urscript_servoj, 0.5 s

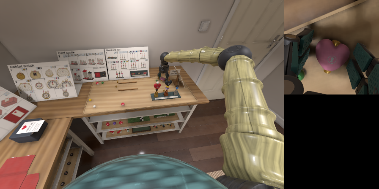R joints 104 32 51 68 107 64 67, 958 -325 31, 11 -9 -99, -61 -80 0, 68. Torso joints 575. Base. Head -7 45. Camera 131 -10 651, 70 -9 -71, -12 -99 0
servoj([1.8156, 0.5589, 0.8887, 1.1810, 1.8623, 1.1100, 1.1698])
rq_move(101)
set_torso([0.575])
set_base([0.000, 0.000, 0.0000])
set_head([-0.1228, 0.7855])

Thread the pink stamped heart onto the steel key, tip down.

servoj([1.8171, 0.5602, 0.8897, 1.1813, 1.8638, 1.1112, 1.1686])
rq_move(149)
set_base([0.000, 0.000, 0.0002])
